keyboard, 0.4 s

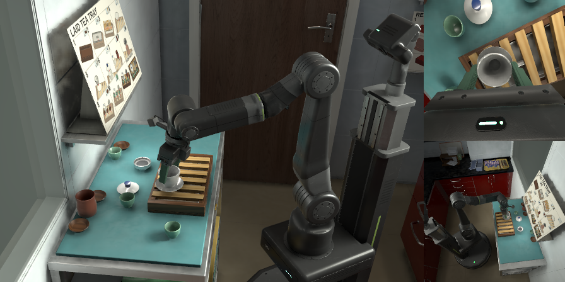R -109 820 1151, -20 98 9, 42 0 91, 65. Base. Camera 927, 1 52 85, 100 -2 0

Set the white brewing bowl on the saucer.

> z15
